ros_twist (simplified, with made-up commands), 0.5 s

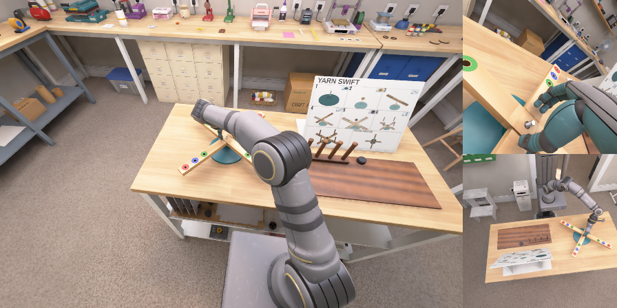R 535 262 99, 0 0 -100, 79 -61 0, 45, tips 13 11 104, 20 68 105, 6 68 105. Base. Head 8 52. Camera 14 170 643, 61 8 -79, 14 -99 0

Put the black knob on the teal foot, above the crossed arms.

twist: {linear: {x: -0.033, y: -0.167, z: 0.105}, angular: {x: 0.01, y: 0.00, z: 0.16}}
gripper: {position: 0.046}
thumb: {thumb_x: 0.000, thumb_y: 0.000, thumb_z: 0.000}
index: {index_x: 0.000, index_y: 0.000, index_z: 0.000}
middle: {middle_x: 0.000, middle_y: 0.000, middle_z: 0.000}
cmd_vel: {linear: {x: 0.000, y: 0.000}, angular: {z: 0.000}}
head: {pan: 0.00, tilt: 0.00}
